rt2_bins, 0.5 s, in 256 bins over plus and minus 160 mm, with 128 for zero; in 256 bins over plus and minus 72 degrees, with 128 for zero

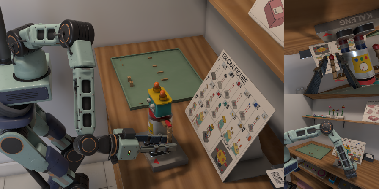R 476 -469 100, 95 14 -27, -15 99 -2, 35. Base. Camera 222 -1551 1012, 14 83 -54, 98 -18 -4

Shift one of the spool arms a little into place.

0 104 123 134 128 128 128 149 128 128 128
